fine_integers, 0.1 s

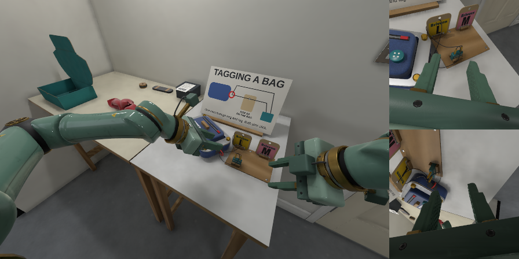R 474 -65 134, 30 48 -83, -91 -12 -40, 40. L 522 106 141, 59 -58 -57, -71 -70 -1, 40. Base. Head 23 39. Camera 206 34 447, 71 31 -63, 40 -92 0
47378,-6462,13394,-19946,15863,916,4017,52165,10613,14080,23120,-9726,12256,3971,0,0,0,4065,6868

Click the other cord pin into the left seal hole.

46845,-7365,14144,-19969,15881,940,4017,51184,12021,16429,23119,-9754,12196,3971,-2,-5,0,4057,6871
